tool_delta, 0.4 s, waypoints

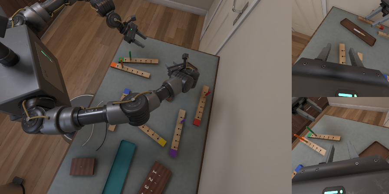R 172 709 479, -28 57 77, 94 0 34, 40. L 11 710 639, 81 57 -15, -18 0 -98, 58. Base. Camera 869, 3 93 35, 100 -4 0

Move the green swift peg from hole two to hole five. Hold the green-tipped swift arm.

R499499499500500500500 L501502501500500500500 B452497580
